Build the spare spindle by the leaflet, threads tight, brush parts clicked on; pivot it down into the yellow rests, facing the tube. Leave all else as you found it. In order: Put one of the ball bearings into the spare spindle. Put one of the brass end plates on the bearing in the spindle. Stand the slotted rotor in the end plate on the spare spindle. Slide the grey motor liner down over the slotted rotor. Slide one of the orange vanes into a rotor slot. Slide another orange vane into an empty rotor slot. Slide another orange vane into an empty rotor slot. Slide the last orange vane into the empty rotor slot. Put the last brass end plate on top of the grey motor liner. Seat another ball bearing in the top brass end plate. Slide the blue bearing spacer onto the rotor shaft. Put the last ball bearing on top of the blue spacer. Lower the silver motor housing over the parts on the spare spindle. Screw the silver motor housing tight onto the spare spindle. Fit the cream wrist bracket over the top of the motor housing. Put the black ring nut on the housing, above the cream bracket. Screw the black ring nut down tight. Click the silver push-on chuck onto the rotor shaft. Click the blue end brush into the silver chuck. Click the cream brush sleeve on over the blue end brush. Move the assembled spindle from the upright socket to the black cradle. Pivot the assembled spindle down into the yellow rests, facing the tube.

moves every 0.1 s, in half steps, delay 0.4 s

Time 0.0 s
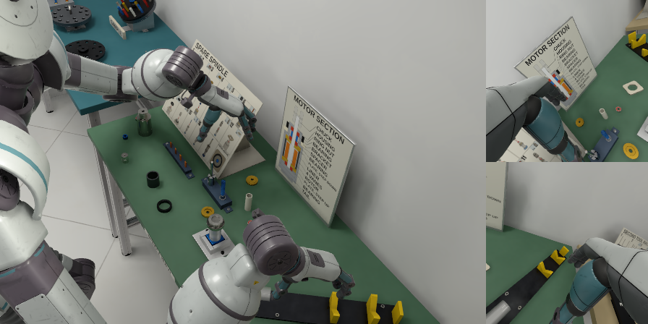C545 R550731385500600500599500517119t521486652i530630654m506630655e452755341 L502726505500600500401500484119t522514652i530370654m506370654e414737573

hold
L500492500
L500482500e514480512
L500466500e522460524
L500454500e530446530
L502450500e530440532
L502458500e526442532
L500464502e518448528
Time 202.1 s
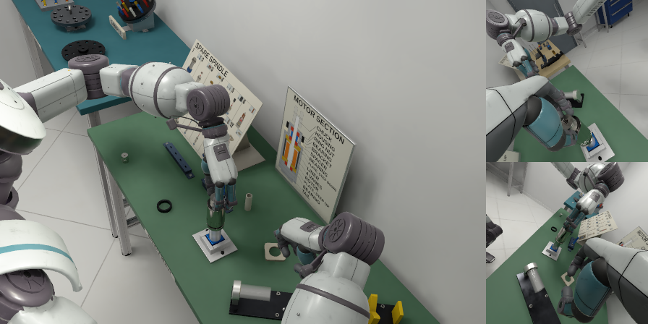C545 R543732403500600501450499587012t524535633i526581635m509555593e513725293 L498735453498600498447501585033t523471654i534419655m509418654e400708543

L498510499504412501500
L500512497504410501500
L501514498504408501500
L501518498504408501500e587508455
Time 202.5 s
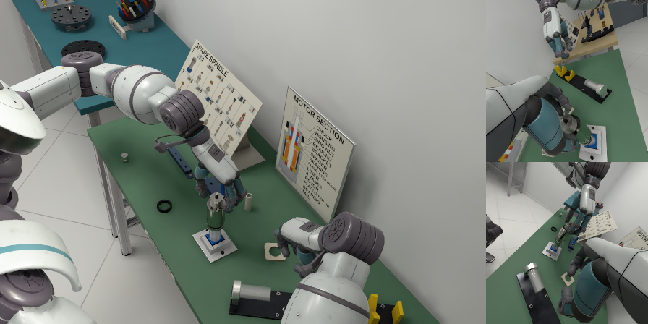C545 R543732403500600501450499587012t524535633i526581635m509555593e513725293 L498735453499600499407500538055t522481654i534404655m509405654e396708545

L500518497504408501500e594464461
L498514499506416502500e592430467
L500512500505430504500e578424471
L500508500503440503500e567400475
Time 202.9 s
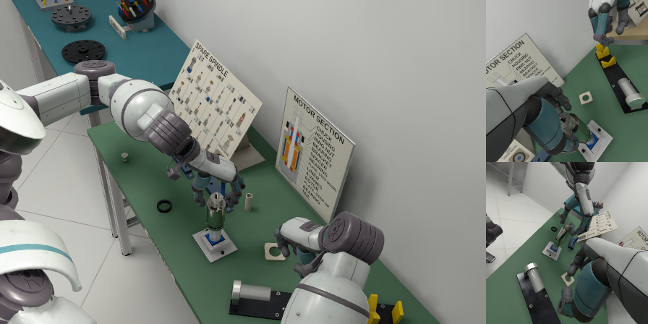C545 R543732403500600500450499587012t524535633i526581635m509555593e513725293 L498738453500600498406499465056t522480654i534404655m509404654e412713537

L499508502503440503500e564376473
L499504502503434503500e565366463
L500504500503434503500e559388458
L500500500502448504500e542424465
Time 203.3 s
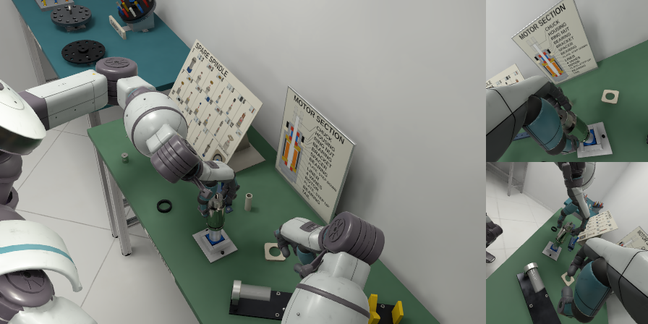C545 R543732402500600500450499587012t524535633i526581635m509555593e513725293 L498741453500600498436499423056t522480654i534404655m509404654e424702532

L499500502502462504500e529452472
L499500502502468504500e523466475
L500498500500472503500e517476483
L498500499
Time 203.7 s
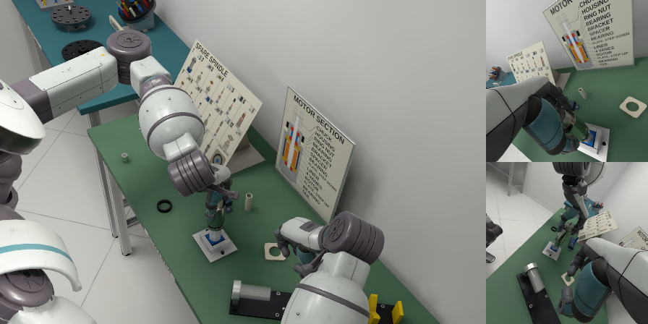C545 R543732402500600500450499587012t524535633i526581635m509555593e513725293 L498742453501600499478500403056t522480654i534404655m509404654e436678526

L500500500502496501500
hold
hold
L500500500500502500500t500496500i500503500m500503500e500484497
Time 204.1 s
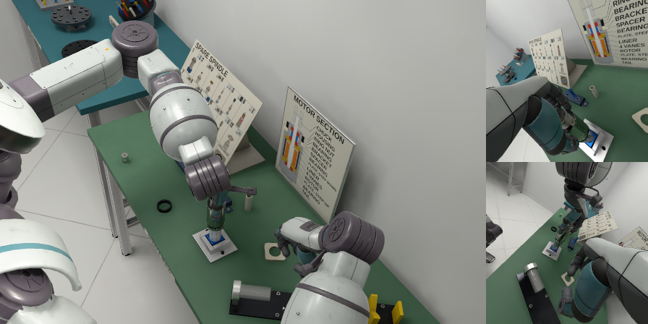C545 R543732403500600500450499587012t524535633i526581635m509555593e513725293 L497742453500600500503500400056t522480654i534404655m509404654e441670521

L500500500500504500500t500493500i500505500m500505500e498476499
L500498500500504500500i500505500m500505500e498472499
L498502499500504500500t499495500i500505500m500505500e498474499
L501496498500504500500t499501500i500505500m500505500e499464494
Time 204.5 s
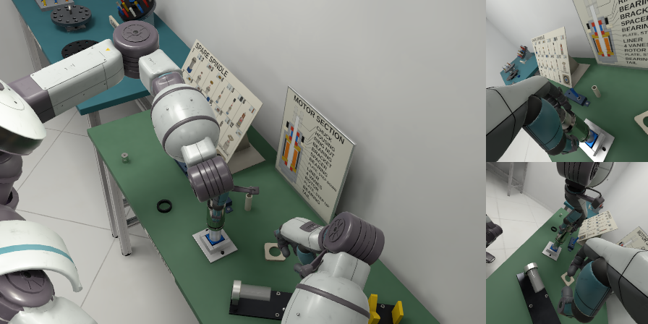C545 R543732403500600501450499587012t524535633i526581635m509555593e513725293 L497742453499600500505500400056t522480654i534404655m509404654e442670520

L500498500500506500500i500505500m500505500e499468494
L499500502500520500500t500496499i500501500m500501500e489478507
L500500500498540499500t501489498i499502499m500502499
L503498500498564499500t501483497i499505499m500504498e460478532
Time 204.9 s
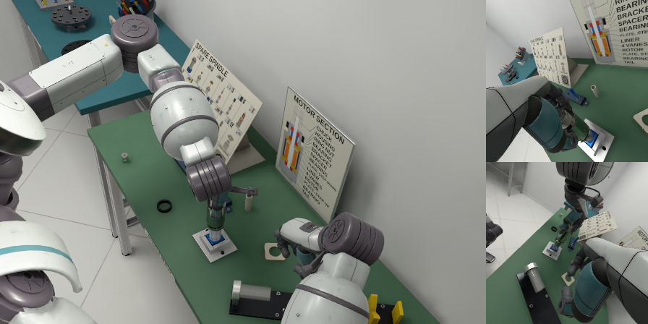C545 R543732402500600501450499587012t524535633i526581635m509555593e513725293 L497742453500600500502500400045t522475654i534410655m509410654e442665520

L500500500498580499500t501483497i499507499m500506498
L500498500498588499500i499508498e430476553
L500498500497590497500m500507498
L501498498497592497500e409496563
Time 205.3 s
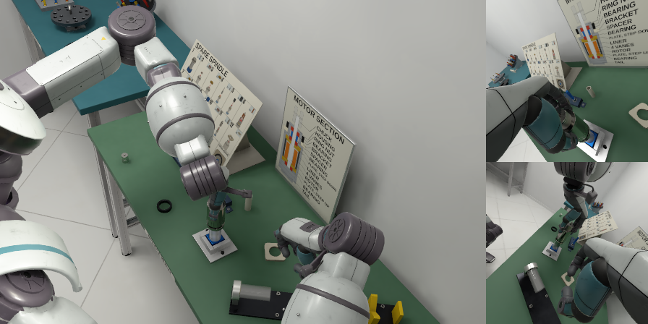C545 R543732403500600501450499587012t524535633i526581635m509555593e513725293 L497742453499600500486500401043t521475653i534411655m509412655e440660521

L500498500496592499500e403500560
L500498500496590499500
L500498500497588497500e408502548
L500498500494586498500
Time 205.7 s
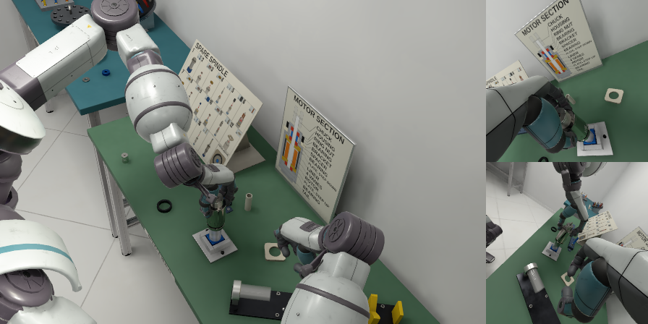C545 R543731403500600501450499587012t524535633i526581635m509555593e513725293 L498743453499600501431500428041t521473653i534411654m509412654e427655530

L501498498496582499500e437490526
L501498498496572499500
L501498498496562499500
L501498498494556501500e490484500
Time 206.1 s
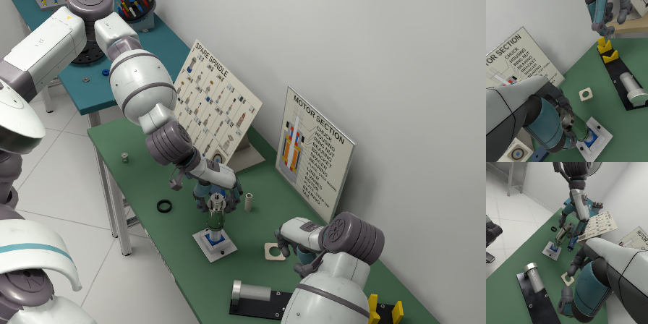C545 R543732403500600501450499587012t524535633i526581635m509555593e513725293 L498743453499600502401499486041t521473653i534411654m508412654e409655541

L501498498497552500500
L503498500498550499500
L501498498498552499500e501554511
L500498500497554500500e502588517
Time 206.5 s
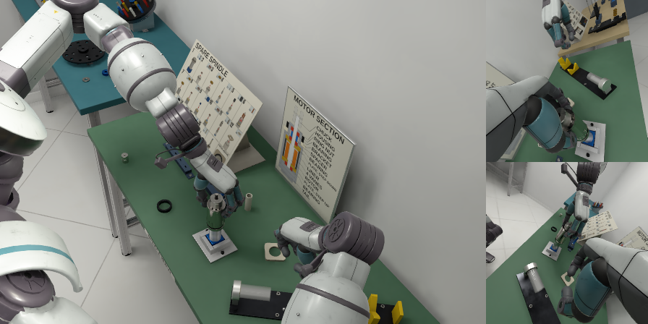C545 R543732403500600501450499587012t524535633i526581635m509555593e513726293 L498743453499600501408499540041t521473653i534411654m508412654e400652544

L499498502497558500500
L500498500497564500500
L500498497500556500500
L498498496500542500500
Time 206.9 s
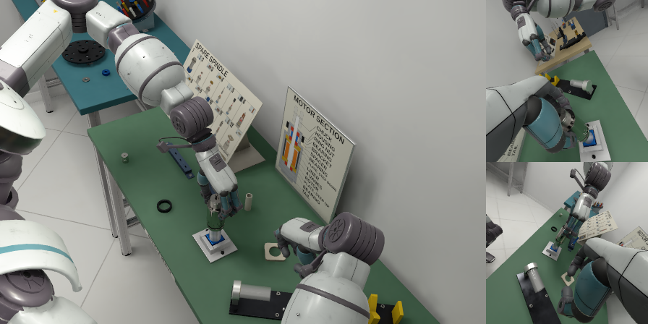C545 R543732402500600501450499587012t524535633i526581635m509555593e513725293 L498743452500600501434499575041t521473653i534411654m508412654e400660545

L498498496499534502500
L498498499499532502500e527516489
L500498500500522500500
hold
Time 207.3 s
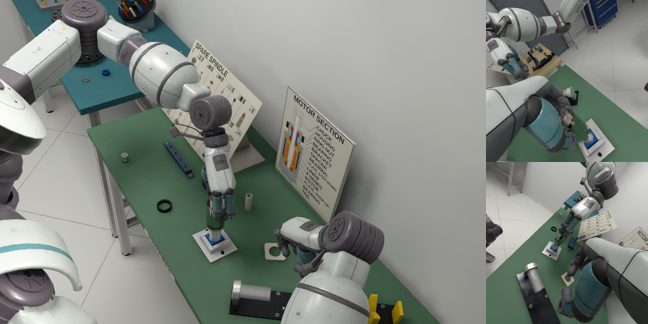C545 R543732403500600500450500587012t524535633i526581635m509555593e513725293 L498743453500600500467500594041t521473653i534411654m508412654e404670545

hold
Lt503485497i499507499
Lt502487498i499506499m500506498
Lt501495499i500503499m500502499
